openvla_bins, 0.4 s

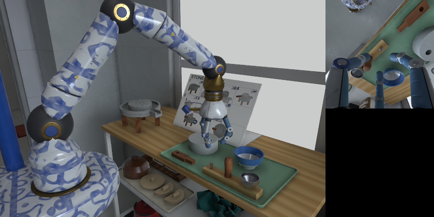R 172 110 840, 4 95 32, 56 -29 78, 50, tips 0 -33 147, 29 17 147, -29 16 147. Base. Camera 521, -4 -95 -32

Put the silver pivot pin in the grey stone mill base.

128 130 127 127 127 129 90 128 128 128 128 128 128 128 128 128 128 128 128
